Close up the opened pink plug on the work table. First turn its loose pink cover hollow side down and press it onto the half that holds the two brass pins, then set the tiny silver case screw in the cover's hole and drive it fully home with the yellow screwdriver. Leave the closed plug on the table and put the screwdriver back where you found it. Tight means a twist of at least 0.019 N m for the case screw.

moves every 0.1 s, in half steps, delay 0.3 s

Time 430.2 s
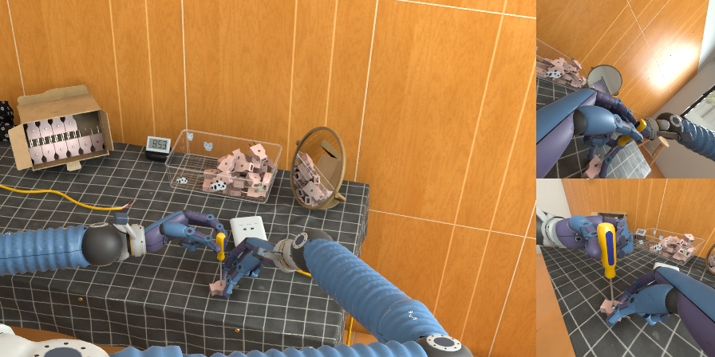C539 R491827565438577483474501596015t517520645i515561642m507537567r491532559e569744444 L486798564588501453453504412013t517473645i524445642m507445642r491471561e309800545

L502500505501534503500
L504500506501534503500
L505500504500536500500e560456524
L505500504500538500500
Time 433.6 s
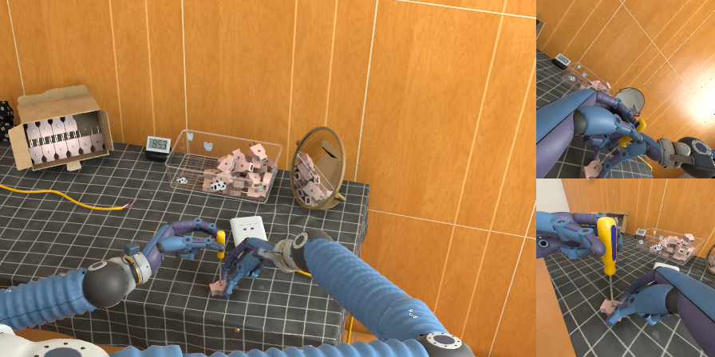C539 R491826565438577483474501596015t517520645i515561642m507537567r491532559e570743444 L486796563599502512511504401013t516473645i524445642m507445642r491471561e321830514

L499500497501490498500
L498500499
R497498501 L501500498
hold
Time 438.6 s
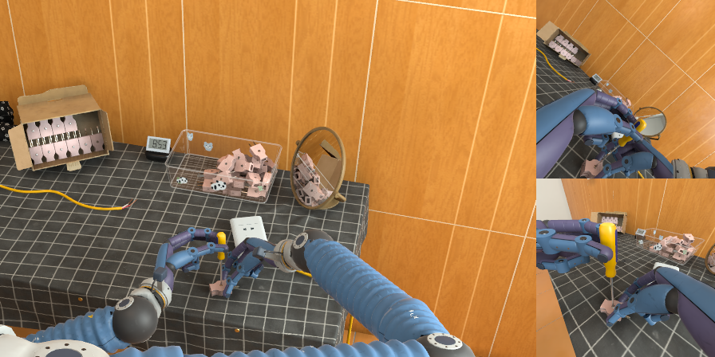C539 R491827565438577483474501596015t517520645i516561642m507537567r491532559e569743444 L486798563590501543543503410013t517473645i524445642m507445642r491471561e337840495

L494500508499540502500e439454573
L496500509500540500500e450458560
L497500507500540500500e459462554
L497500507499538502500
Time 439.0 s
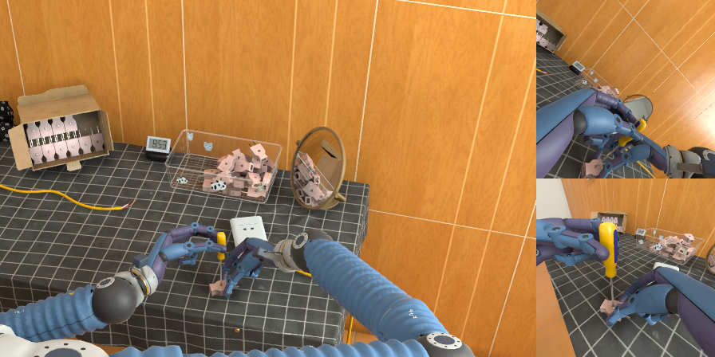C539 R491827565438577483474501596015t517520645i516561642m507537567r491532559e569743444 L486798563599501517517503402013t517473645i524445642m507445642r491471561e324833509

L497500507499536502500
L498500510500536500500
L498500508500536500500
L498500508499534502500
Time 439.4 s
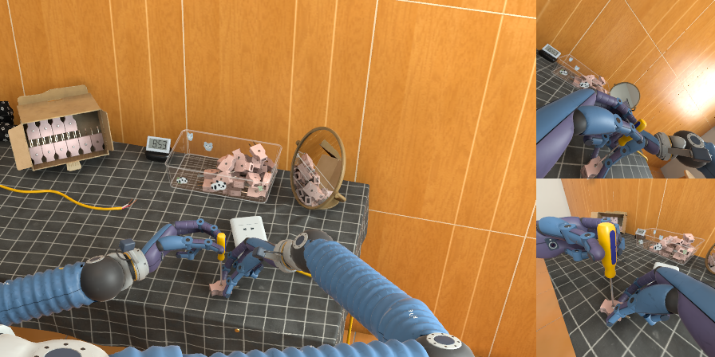C539 R491827565438577483474501596015t517520645i516561642m507537567r491532559e569743444 L486798563600501490490503401013t517473645i524445642m507445643r491471561e315825521

L498500508501534503500
L498500508501534503500
L500500509499534502500
L500500509499534502500
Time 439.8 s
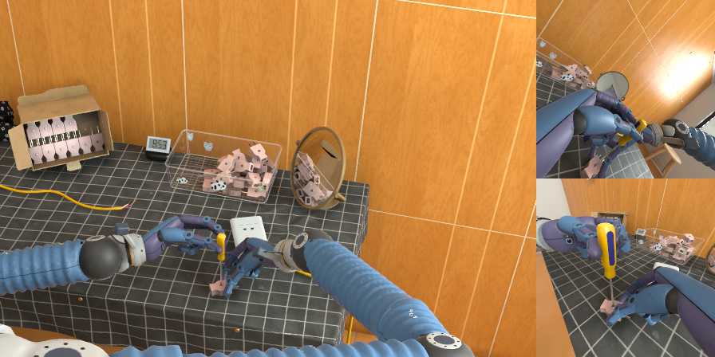C539 R491827565438577483474501596015t517520645i516561642m507537567r491532559e569743444 L486798564594501466466503406013t517473645i524445642m507445643r491471561e310811535

L500500509500534500500
L500500509502534501500
L503500508501534503500
L503500508501534503500
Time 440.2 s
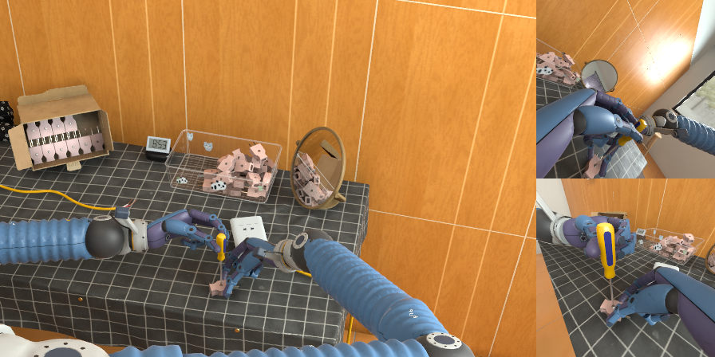C539 R491827565438577483474501596015t517520645i516561642m507537567r491532559e570743444 L486798564583501445445503417013t517473645i524445642m507445643r491471561e310795548

L504500506499536502500
L504500506499536502500
L505500504501536503500
L505500504502538501500
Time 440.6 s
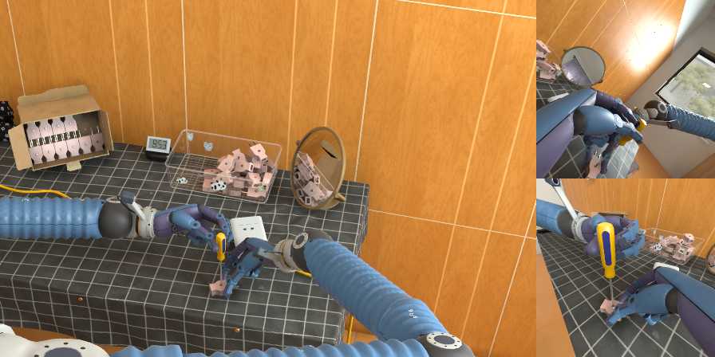C539 R491827565438577483474501596015t517520645i516561642m507537567r491532559e570743444 L486798565568501426426504432013t517473645i524445642m507445643r491471561e316781557

L505498504502538501500
L503498504501524503500
L499500502499510502500
hold
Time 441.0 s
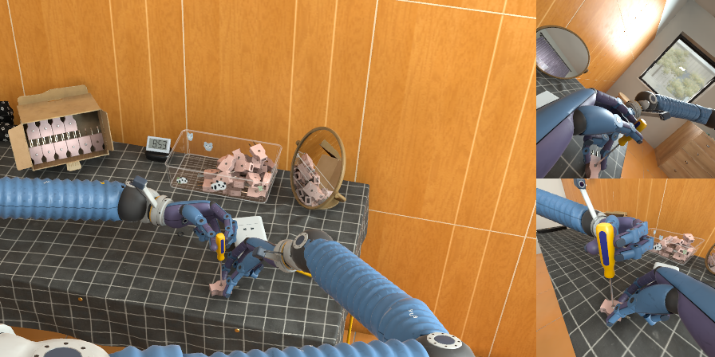C539 R491827565438577483474501596015t517520645i516561642m507537567r491532559e570743444 L487798565546501411411504454013t517473645i524445642m507445643r491471561e327772562

hold
L496498498502500501500
hold
hold
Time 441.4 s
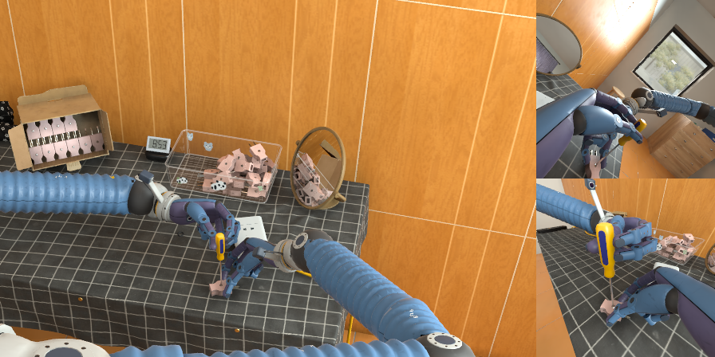C539 R491827565438577483474501596015t517520645i516561642m507537567r491532559e570743444 L487798565539501408408503461013t517473645i524445642m507445643r491471561e334769562

L497500501
hold
L498496499
L498492499
L497488501
L497484501
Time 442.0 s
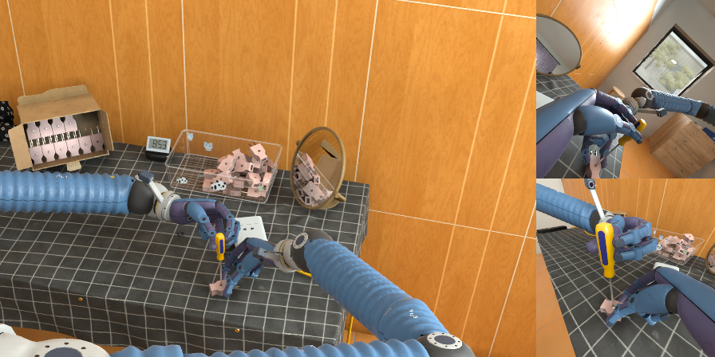C539 R491827565438577483474501596015t517520645i516561642m507537567r491532559e570743444 L487798565539502408408503461013t516473645i524445642m507445643r491471561e334769562

L495486497500486500500
L490492493500464500500
L485498489500444500500
L484498486499430497500
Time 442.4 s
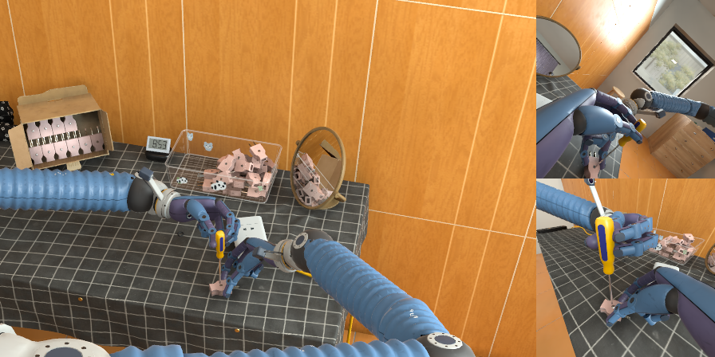C539 R491827565438577483474501596015t517520645i516561642m507537567r491532559e570743444 L487796565540502408408503460013t516473645i524445642m507445642r491471561e333768563

L485498484499428497500
L488498483500434500500
L492496485500440500500
L494498484498440499500e504646387
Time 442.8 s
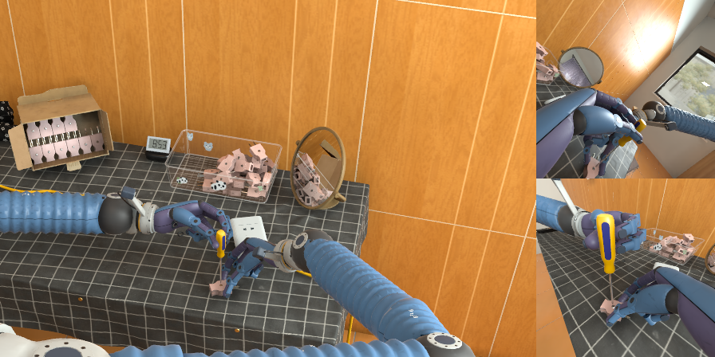C539 R491827565438577483474501596015t517520645i516561642m507537567r491532559e570743444 L486796565574502432432504426013t516473645i524445642m507445642r491471561e316778558

L495500482498434499500e527638382
L497496483499428497500e550626380
L499496478500422496500e584628358
L502496477502416496500e619624341
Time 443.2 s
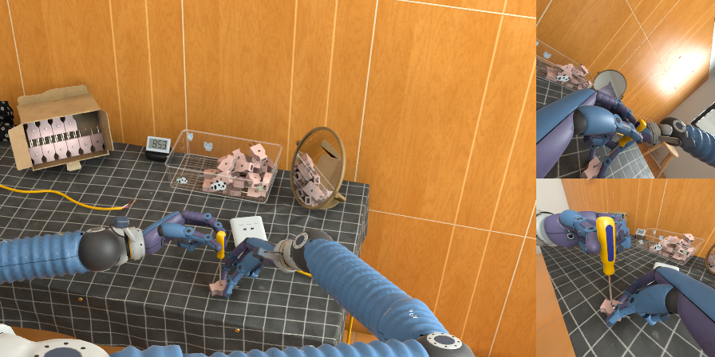C539 R491827565438577483474501596015t517520645i516561642m507537567r491532559e570743444 L486796564595503470470503405013t516473645i524445642m507445642r491471561e308806540

L504496478500420496500e630598349
L506496483499432497500e624564377
L505498489501458498500e583530426
L503500495501482498500
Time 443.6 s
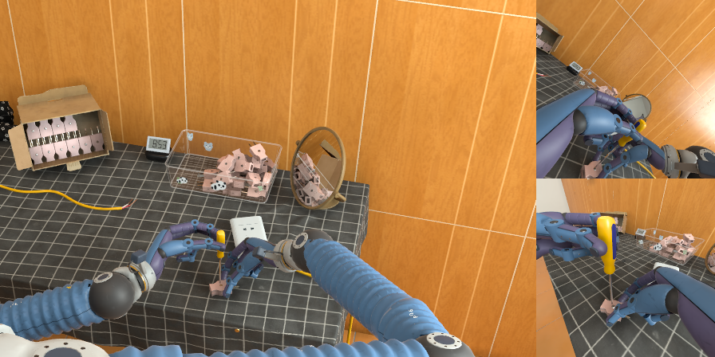C539 R491827565438577483474501596015t517520645i516561642m507537567r491532559e569743444 L486796563597502525525504403013t516473645i524445642m507445642r491471561e322831513

R496496500 L500502500
hold
hold
L499496497
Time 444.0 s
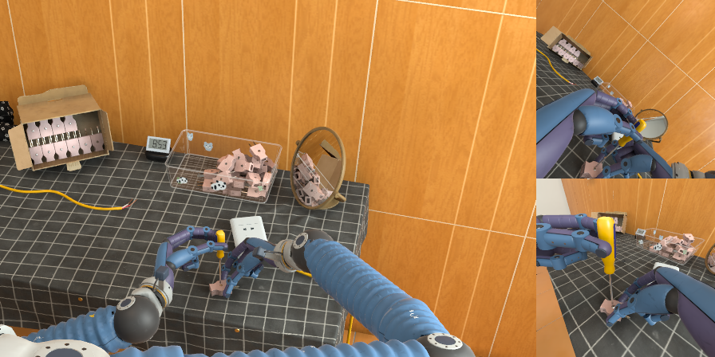C539 R491827565438577483474501596015t517520645i516561642m507537567r491532559e569743444 L486796563588501548548503413013t516473645i524445642m507445642r491471561e338839497

R498498499
hold
hold
L498498499
hold
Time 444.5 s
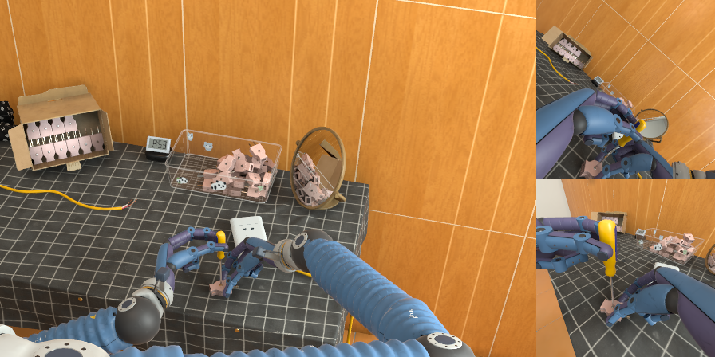C539 R491827565438577483474501596015t517520645i515561642m507537567r491532559e569743444 L486797563587501549548503413013t516473645i524445642m507445642r491471561e339839496

L499500497
hold
L498500499
L498500499
L498500499
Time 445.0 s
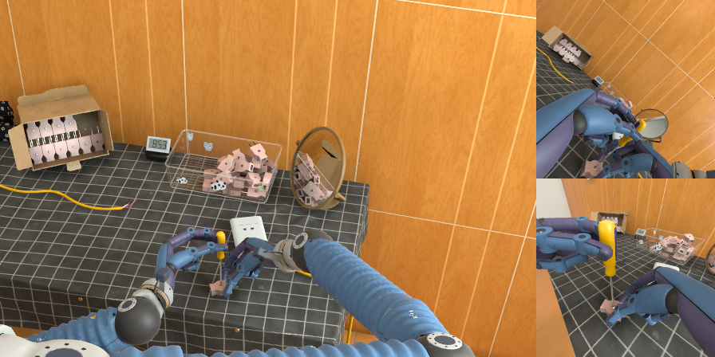C539 R491827565438577483474501596015t517520645i515561642m507537567r491532559e569743444 L486797563587501549548503413013t516473645i524445642m507445642r491471561e339839496

hold
hold
hold
hold
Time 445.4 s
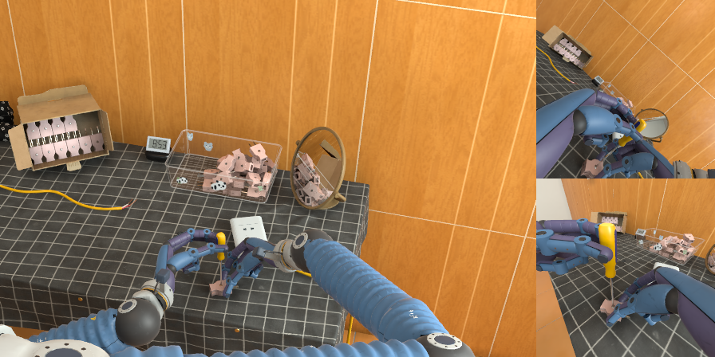C539 R491827565438577483474501596015t517520645i515561642m507537567r491532559e569743444 L486798563587501549548504413013t517473645i524445642m507445642r491471561e339839496

L496500503500514500500
L495500506500530500500e449482547
L493500510500536500500e435474562
L494500508500538500500e436468565
L494500508500540500500e437462568
L494500508499540502500
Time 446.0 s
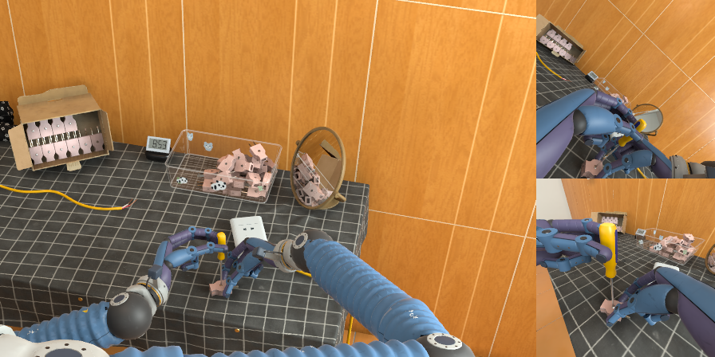C539 R491827565438577483474501596015t517520645i515561642m507537567r491532559e569743444 L486798563593501537537504407013t517473645i524445642m507445642r491471561e334838500

L494500508499540502500e450458559
L497500507499540502500e459462549
L497500507500538500500e463456556
L498500508500536500500e467450562
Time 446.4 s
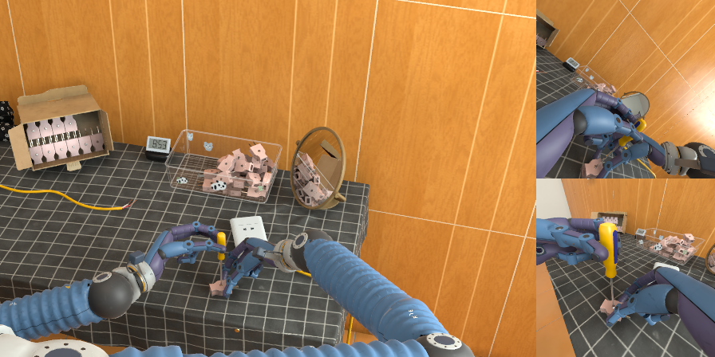C539 R491827565438577483474501596015t517520645i515561642m507537567r491532559e569743444 L486798563599501510510504401013t517473645i524445642m507445642r491471561e321830513

L498500508499536502500e473444562
L499500506499536502500e478436567
L498500508500534500500
L498500508500534500500
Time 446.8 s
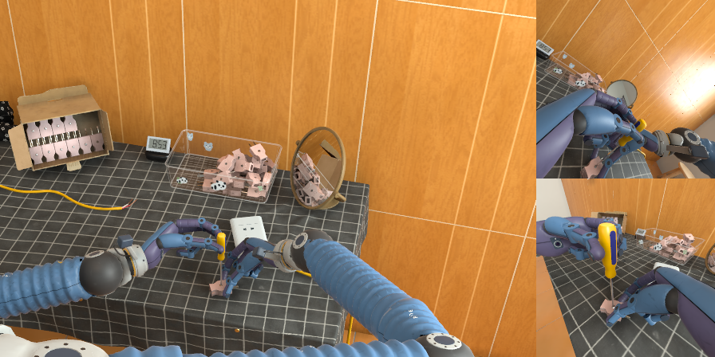C539 R491827565438577483474501596015t517520645i515561642m507537567r491532559e569743444 L486798564599501484484504401013t517473645i524445642m507445642r491471561e313822524

L498500508499534502500
L498500508501534503500
L501500507501534503500
L501500507499534502500
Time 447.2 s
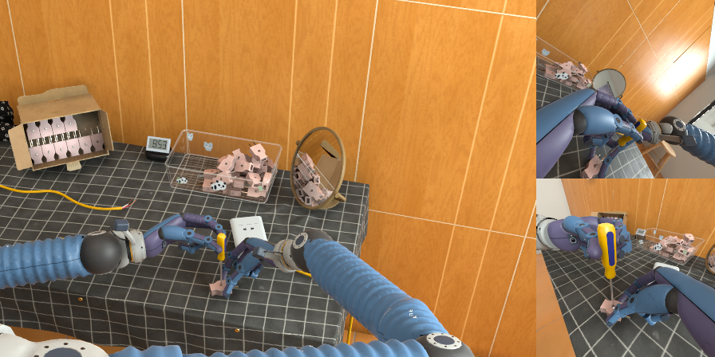C539 R491827565438577483474501596015t517520645i515561642m507537567r491532559e569743444 L486798564592501461461504408013t517473645i524445642m507445642r491471561e309809537

L501500507499534502500e530424549
L501500507500534500500
L503500508502536501500
L504500506501536503500
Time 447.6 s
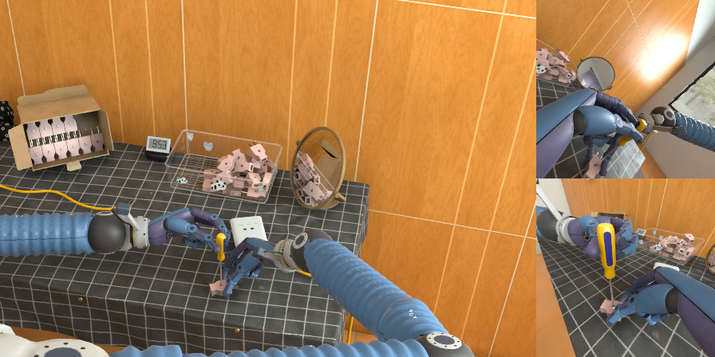C539 R491827565438577483474501596015t517520645i515561642m507537567r491532559e570743444 L486798564580501440440503420013t517473645i524445642m507445643r491471561e310791551

L504500506501536503500
L505500504499536502500
L505500504502538501500
L505498503502538501500
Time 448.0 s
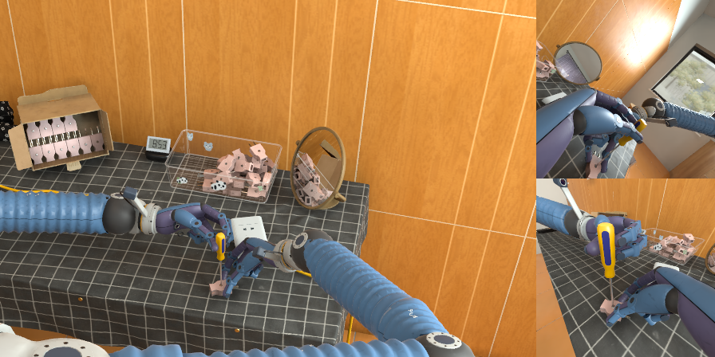C539 R491827565438577483474501596015t517520645i515561642m507537567r491532559e569743444 L486798565563501422422503437013t517473645i524445642m507445643r491471561e318778558

L504498502501524503500
L500500500499510502500
hold
L496500498
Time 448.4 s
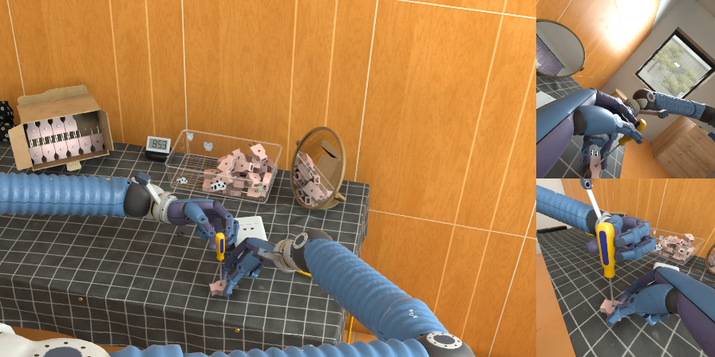C539 R491827565438577483474501596015t517520645i516561642m507537567r491532559e569743444 L487798565541501409409503459013t517473645i524445642m507445643r491471561e331770562

hold
hold
L498494499
L498490499
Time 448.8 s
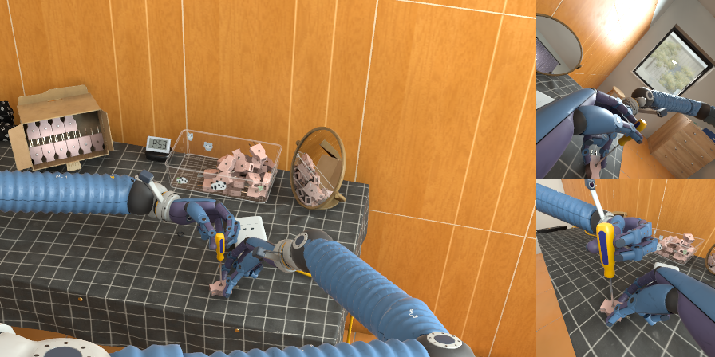C539 R491827565438577483474501596015t517520645i515561642m507537567r491532559e569743444 L487798565539501408408503461013t517473645i524445642m507445643r491471561e334769562

L498486499
L496484498500496500500
L491488496500476500500
L486494491501452498500
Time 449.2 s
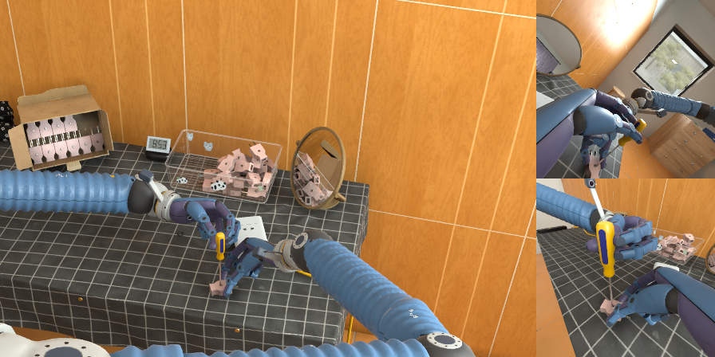C539 R491827565438577483474501596015t517520645i516561642m507537567r491532559e569743444 L487797565539501408408503461013t516473645i524445642m507445642r491471561e334768562

L484498488501434498500
L485498484500428500500
L488498483500430500500
L491498482498438499500
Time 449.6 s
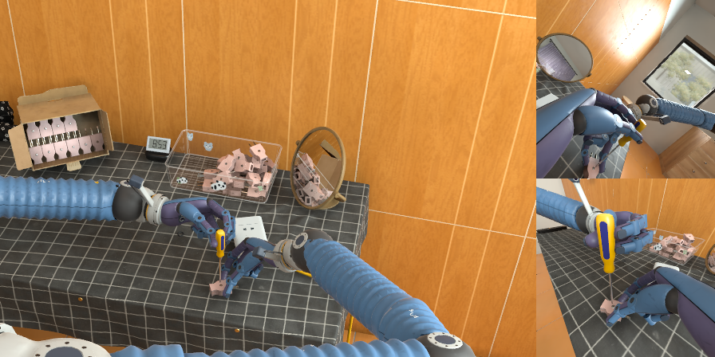C539 R491827565438577483474501596015t517520645i515561642m507537567r491532559e569743444 L486796565559502419419503441013t516473645i524445642m507445642r491471561e324771562

L492500483498440499500e493652393
L492498483501436498500e518648382
L495498482501430498500e544648364
R498496499 L499494479500424496500e578646342
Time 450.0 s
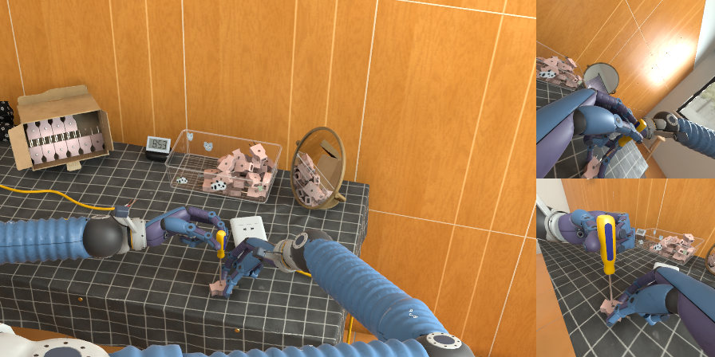C539 R491827565438577483474500596015t517520645i515561642m507537567r491532559e569743444 L486796564589502455455503411013t516473645i524445642m507445642r491471561e309795548

L501498478500418496500e611638325
L503498479499420497500e631612329
L504496482499426497500e626570369
L502498486499444497500e598534418
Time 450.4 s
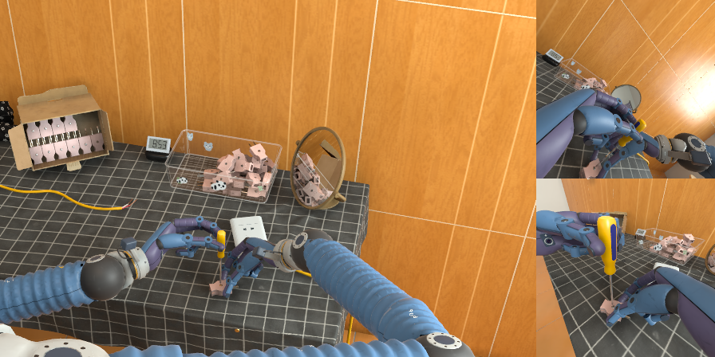C539 R491826565438577483474500596015t517520645i515561642m507537567r491532559e570743444 L486796563600502504504504400013t516473645i524445642m507445642r491471561e315824522

L502498492499470497500e554512461
L502500496501490498500
hold
R497498501 L499500497
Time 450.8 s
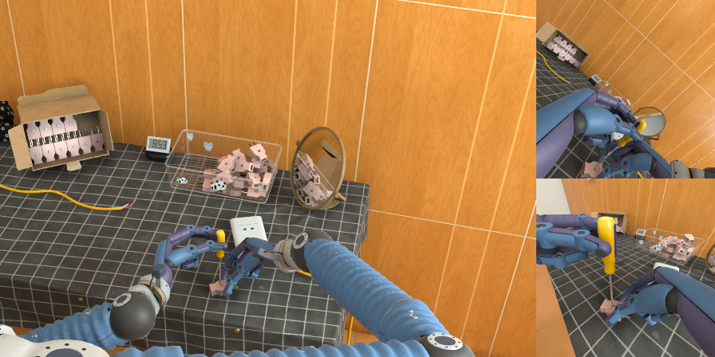C539 R491827565438577483473500596015t517520645i515561642m507537567r491532559e569743444 L486796563588502547547503412013t516473645i524445642m507445642r491471561e337839496

hold
hold
hold
R498498499 L498498499
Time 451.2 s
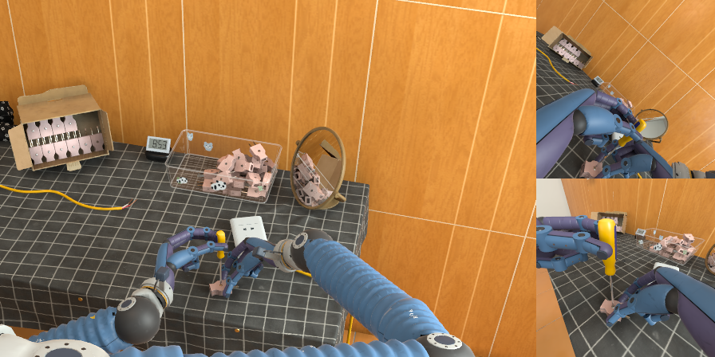C539 R491827565438577483474501596015t517520645i515561642m507537567r491532559e569743444 L486797563587501548548503413013t516473645i524445642m507445642r491471561e339840494

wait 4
L498498499
hold
L498500499
L498500499
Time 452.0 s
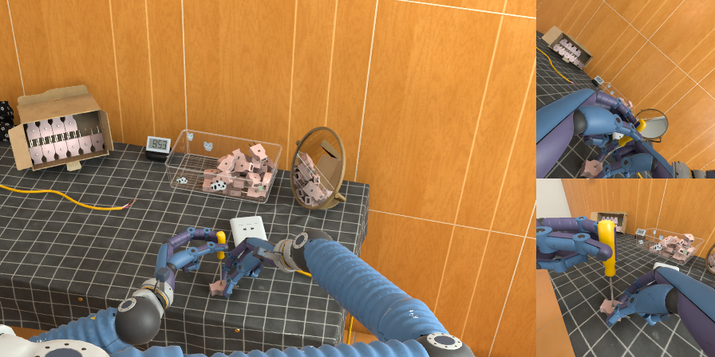C539 R491827565438577483474501596015t517520645i516561642m507537567r491532559e569743444 L486797563587501549548503413013t516473645i524445642m507445642r491471561e339840494

L498500499
hold
hold
hold
